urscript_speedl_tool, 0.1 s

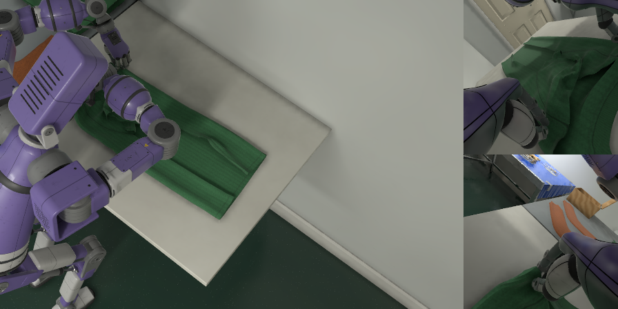R -335 1665 1120, 0 100 0, -93 0 36, 0, tips 17 43 122, 22 59 126, 5 57 125, -13 51 122. L -218 1665 1290, 4 100 -4, -69 5 73, 0, tips 15 -41 122, 21 -54 126, 3 -54 125, -13 -51 121. Base. Camera 2507, 10 86 50, 99 -11 0

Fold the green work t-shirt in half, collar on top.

speedl(in_tool([0.000, 0.000, 0.000, 0.00, 0.00, 0.00]), a=5) # right
rq_move(254) # right
set_thumb([0.000, 0.000, 0.000]) # right
set_index([0.000, 0.000, 0.000]) # right
set_middle([0.000, 0.000, 0.000]) # right
set_ring([0.000, 0.000, 0.000]) # right
speedl(in_tool([0.000, 0.000, 0.000, 0.00, 0.00, 0.00]), a=5) # left
rq_move(248) # left
set_thumb([-0.006, 0.048, 0.016]) # left
set_index([0.000, -0.016, 0.004]) # left
set_middle([0.000, -0.025, 0.000]) # left
set_ring([0.000, -0.029, 0.000]) # left
set_base([0.000, 0.000, 0.00])
